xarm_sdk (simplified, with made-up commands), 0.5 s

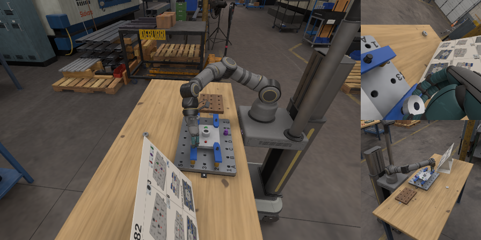R 432 346 99, 0 0 -100, -17 99 0, 25, tips 13 18 105, 20 56 105, 5 56 106. Base. Camera 417 882 633, 10 -78 -61, -99 -12 -1
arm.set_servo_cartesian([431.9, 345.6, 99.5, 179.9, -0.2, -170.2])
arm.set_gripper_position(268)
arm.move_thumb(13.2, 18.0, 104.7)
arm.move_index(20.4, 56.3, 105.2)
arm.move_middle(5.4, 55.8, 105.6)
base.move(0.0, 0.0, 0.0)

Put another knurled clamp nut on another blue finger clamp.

arm.set_servo_cartesian([430.4, 345.3, 89.7, 179.9, -0.2, -170.3])
arm.set_gripper_position(112)
arm.move_thumb(13.2, 30.0, 101.7)
arm.move_index(18.4, 51.3, 104.2)
arm.move_middle(5.4, 50.8, 103.6)
base.move(0.0, 0.1, 0.0)
